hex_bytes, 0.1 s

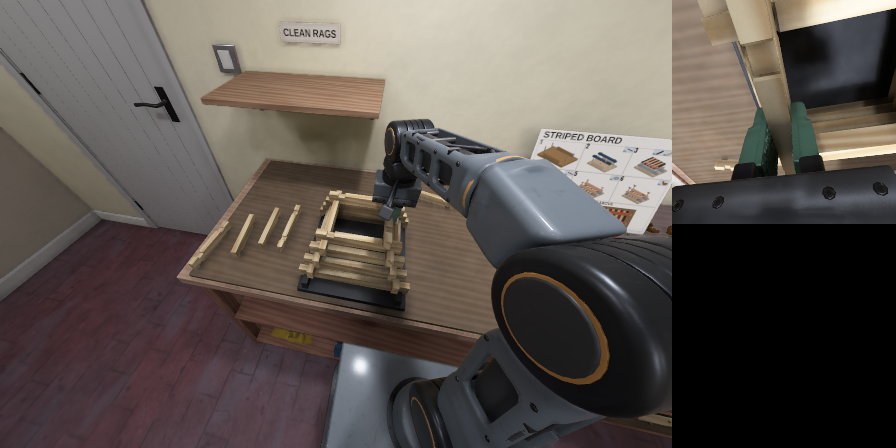R 132 389 388, 0 100 0, -98 0 21, 15. Base. Camera 1398, 0 74 67, 100 0 0

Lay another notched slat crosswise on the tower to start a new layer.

8017FE828800800800FFF800800800
